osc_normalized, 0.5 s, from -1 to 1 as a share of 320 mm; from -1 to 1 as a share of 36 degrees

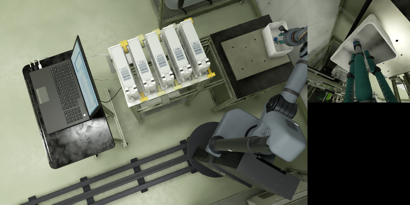R 762 66 87, 31 14 -94, -75 -57 -33, 38. Base. Camera -218 439 1610, 15 8 -99, 50 -87 0

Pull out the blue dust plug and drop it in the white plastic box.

[-0.066, -0.029, 0.202, 0.000, 0.000, 0.000, 0.40, 0.000, 0.000, 0.000]
